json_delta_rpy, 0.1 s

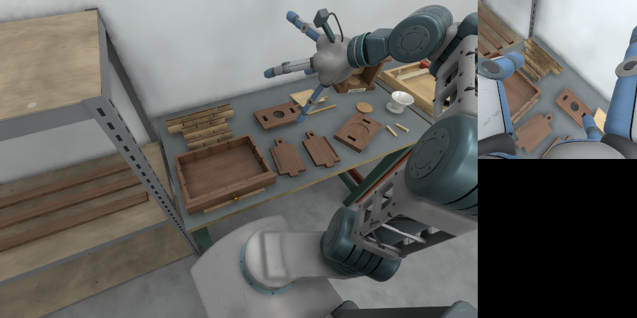R 373 -246 1234, 77 23 -59, 7 -96 -29, 135, tips 0 -77 157, 124 0 138, 0 78 158, -124 0 138. Base. Head -30 54. Camera 2 127 1547, 51 -30 -81, -50 -86 0

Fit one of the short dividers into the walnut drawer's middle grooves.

{"arm": {"position": {"x": 21.9, "y": -6.2, "z": -15.8}, "rotation": {"roll": -3.6, "pitch": 1.7, "yaw": 3.3}, "grip": 0.72, "thumb": {"thumb_x": 0.0, "thumb_y": 4.8, "thumb_z": -0.3}, "middle": {"middle_x": 0.0, "middle_y": -4.3, "middle_z": -0.2}}}
